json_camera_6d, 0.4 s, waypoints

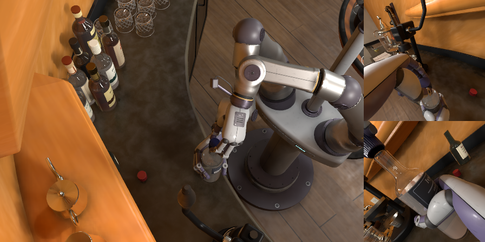R 103 181 1206, 20 95 -25, -98 19 -7, 41, tips 16 12 136, 24 71 137, 5 67 137, -14 77 133. L 98 69 1064, -38 48 79, -6 -86 50, 24, tips 17 -30 137, 24 -70 138, 5 -71 138, -11 -28 70. Camera 2199, -2 -43 -90
{"right": {"position": [0.103, 0.181, 1.206], "rotation": [0.023, -0.258, -0.966, -0.979, 0.191, -0.074], "gripper": 0.041, "thumb": [0.016, 0.012, 0.136], "index": [0.024, 0.071, 0.137], "middle": [0.005, 0.067, 0.137], "ring": [-0.014, 0.077, 0.133]}, "left": {"position": [0.098, 0.069, 1.064], "rotation": [-0.925, -0.143, -0.352, -0.057, -0.864, 0.500], "gripper": 0.024, "thumb": [0.017, -0.030, 0.137], "index": [0.024, -0.070, 0.138], "middle": [0.005, -0.071, 0.138], "ring": [-0.011, -0.028, 0.070]}}

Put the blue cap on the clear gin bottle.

{"right": {"position": [0.103, 0.180, 1.207], "rotation": [0.011, -0.254, -0.967, -0.980, 0.191, -0.061], "gripper": 0.026, "thumb": [0.019, 0.041, 0.132], "index": [0.023, 0.055, 0.132], "middle": [0.005, 0.059, 0.133], "ring": [-0.013, 0.070, 0.132]}, "left": {"position": [0.098, 0.074, 1.070], "rotation": [-0.913, -0.175, -0.368, -0.059, -0.837, 0.545], "gripper": 0.009, "thumb": [0.017, -0.055, 0.129], "index": [0.023, -0.059, 0.134], "middle": [0.005, -0.055, 0.131], "ring": [-0.011, -0.027, 0.071]}}
